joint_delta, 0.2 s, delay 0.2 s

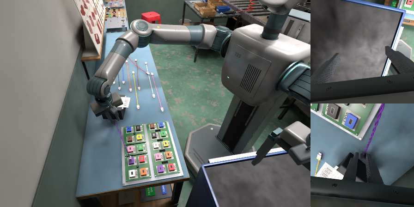R joints 102 19 -118 65 -72 86 -51, 719 -203 839, -13 -17 -98, 99 2 -14, 21. L joints 128 68 -100 117 -66 106 -130, 453 400 1063, 0 0 -100, 0 -100 0, 128. Torso joints 591. Base. Camera 805 403 1509, -33 -63 -70, -88 47 -1

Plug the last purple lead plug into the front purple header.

R492501500498499497497500 B500500500
